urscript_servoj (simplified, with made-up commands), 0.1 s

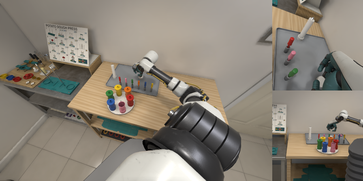R joints 6 54 101 44 -66 19, 475 -489 111, 0 1 -100, 99 -14 0, 11, tips 17 28 106, 17 66 108, 7 43 74, -10 40 66, -22 40 58. Torso joints 400. Base. Head -44 50. Camera 52 -60 648, 45 -45 -77, -70 -72 1
servoj([0.1055, 0.9408, 1.7650, 0.7689, -1.1562, 0.3240])
rq_move(225)
set_thumb([0.017, 0.028, 0.106])
set_index([0.017, 0.066, 0.108])
set_middle([0.007, 0.043, 0.074])
set_ring([-0.010, 0.040, 0.066])
set_little([-0.022, 0.040, 0.058])
set_torso([0.400])
set_base([0.000, 0.000, 0.0000])
set_head([-0.7709, 0.8680])

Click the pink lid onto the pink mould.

servoj([0.1654, 0.9405, 1.5769, 0.7582, -1.1078, 0.2969])
rq_move(226)
set_ring([-0.010, 0.040, 0.065])
set_little([-0.021, 0.040, 0.059])
set_base([0.000, 0.000, 0.0002])
